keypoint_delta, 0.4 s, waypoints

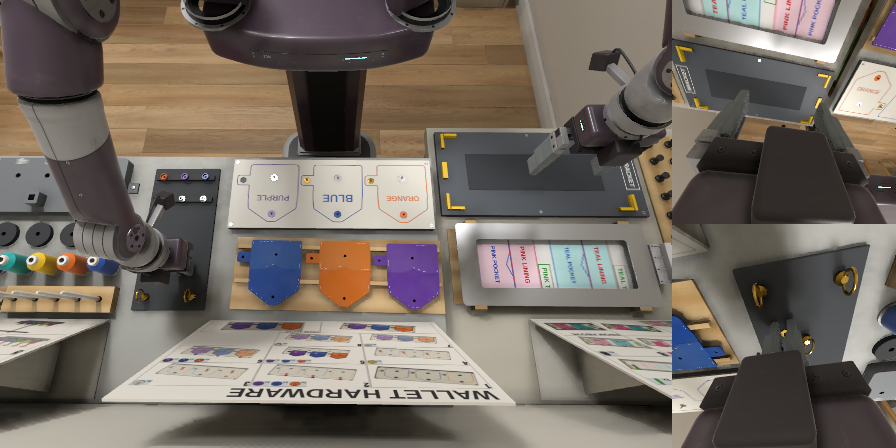R -298 659 135, 0 100 1, -100 0 -3, 10. L 373 504 271, 0 100 0, -100 0 1, 94. Base. Camera 682, 0 95 32, 100 0 0

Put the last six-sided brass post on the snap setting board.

R500496500490500500510500501 L500500500500500500500500500 B500500500
